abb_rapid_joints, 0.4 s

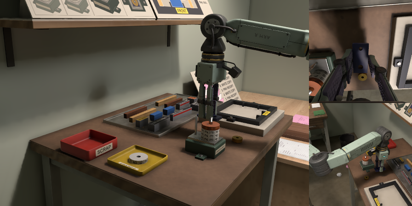R joints 77 103 -80 93 -76 99 -162, 683 -258 77, -1 0 -100, -1 -100 0, 31. Torso joints 554. Camera 260 530 348, 60 -75 -27, -78 -63 1
MoveAbsJ [77.3,102.8,-80.0,92.9,-76.3,99.5,-161.6], vmax, fine, tool0;
g_MoveTo 31.4;
Set_torso [553.8];

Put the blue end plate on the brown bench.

MoveAbsJ [78.3,99.0,-83.8,96.2,-80.6,95.0,-159.7], vmax, fine, tool0;
g_MoveTo 0.0;
